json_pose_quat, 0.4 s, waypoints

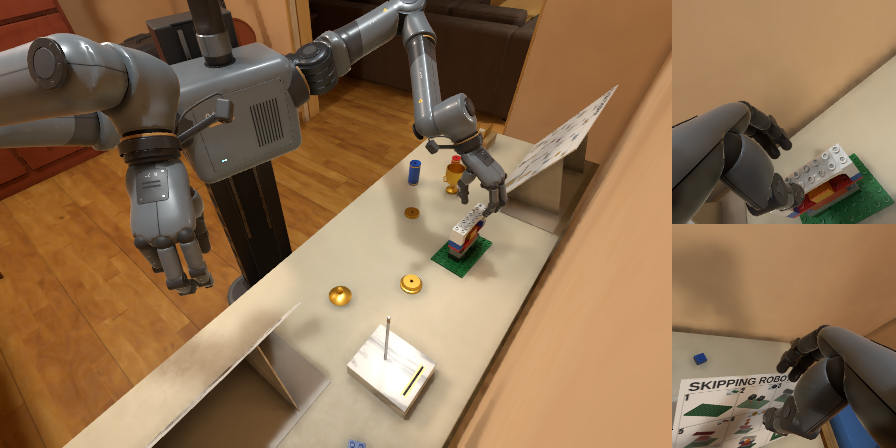R 514 -225 1166, 1 0 -100, 91 -40 1, 44, tips 17 17 123, 26 77 124, 6 77 125, -13 40 66. L 517 381 935, 3 -2 -100, -98 -20 -3, 42, tips 16 -17 123, 26 -76 125, 6 -76 124, -13 -42 60. Base. Camera 865 -223 1512, -61 36 -70, 56 83 -6
{"right": {"position": [0.514, -0.225, 1.166], "rotation": [0.002, 0.838, 0.546, 0.005], "gripper": 0.044, "thumb": [0.017, 0.017, 0.123], "index": [0.026, 0.077, 0.124], "middle": [0.006, 0.077, 0.125], "ring": [-0.013, 0.040, 0.066]}, "left": {"position": [0.517, 0.381, 0.935], "rotation": [0.003, -0.773, 0.634, -0.019], "gripper": 0.042, "thumb": [0.016, -0.017, 0.123], "index": [0.026, -0.076, 0.125], "middle": [0.006, -0.076, 0.124], "ring": [-0.013, -0.042, 0.060]}, "base": [0.000, 0.000, 0.000]}

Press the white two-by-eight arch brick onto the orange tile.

{"right": {"thumb": [0.017, 0.016, 0.123], "index": [0.027, 0.077, 0.124], "middle": [0.006, 0.078, 0.124], "ring": [-0.013, 0.041, 0.066]}, "left": {"position": [0.517, 0.380, 1.001], "rotation": [-0.004, -0.774, 0.634, 0.002], "gripper": 0.045, "thumb": [0.016, -0.016, 0.123], "index": [0.027, -0.077, 0.125], "middle": [0.006, -0.077, 0.124], "ring": [-0.013, -0.040, 0.066]}}
